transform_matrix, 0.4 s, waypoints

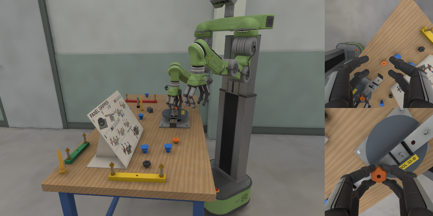R 464 12 123, 1 -1 -100, -97 -26 0, 13, tips 19 -15 145, 18 15 145, -18 14 145, -18 -14 145. L 538 339 260, 0 0 -100, 100 7 0, 46, tips 18 31 146, 18 -31 146, -18 -31 146, -18 31 146. Base. Camera 1126 1099 572, -44 -84 -33, -88 47 -2
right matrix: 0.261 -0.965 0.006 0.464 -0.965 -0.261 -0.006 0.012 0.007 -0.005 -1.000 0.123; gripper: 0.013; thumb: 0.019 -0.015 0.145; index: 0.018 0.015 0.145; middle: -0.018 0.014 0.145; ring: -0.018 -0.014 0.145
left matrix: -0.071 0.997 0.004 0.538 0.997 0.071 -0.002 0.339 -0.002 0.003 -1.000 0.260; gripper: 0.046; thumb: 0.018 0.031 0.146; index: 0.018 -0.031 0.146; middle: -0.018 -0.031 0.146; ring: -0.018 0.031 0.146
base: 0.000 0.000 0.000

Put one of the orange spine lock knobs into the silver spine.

right matrix: -0.678 -0.735 -0.001 0.463 -0.735 0.678 -0.007 0.012 0.006 -0.004 -1.000 0.123; gripper: 0.000; thumb: 0.017 0.002 0.138; index: 0.021 -0.009 0.133; middle: -0.015 -0.008 0.135; ring: -0.014 0.009 0.134
left matrix: -0.071 0.997 0.002 0.537 0.997 0.071 -0.002 0.339 -0.002 0.002 -1.000 0.260; index: 0.018 -0.031 0.147; middle: -0.018 -0.031 0.147; ring: -0.018 0.031 0.147
